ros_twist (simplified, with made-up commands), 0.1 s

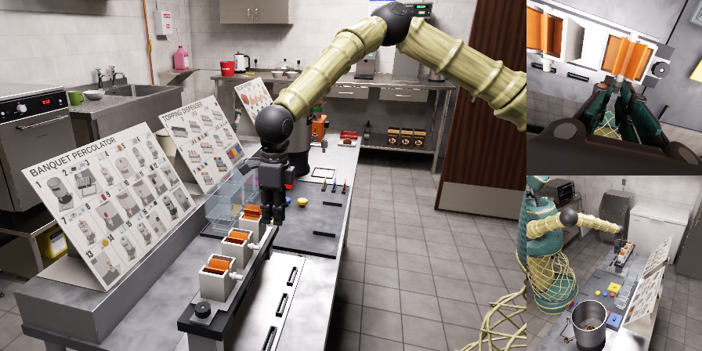R 780 53 185, -1 0 -100, -9 -100 0, 14. Base. Camera 642 829 614, 19 -91 -38, -98 -21 0

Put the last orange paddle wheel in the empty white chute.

twist: {linear: {x: -0.003, y: -0.002, z: -0.044}, angular: {x: 0.00, y: 0.00, z: 0.00}}
gripper: {position: 0.007}
cmd_vel: {linear: {x: 0.000, y: 0.000}, angular: {z: 0.00}}
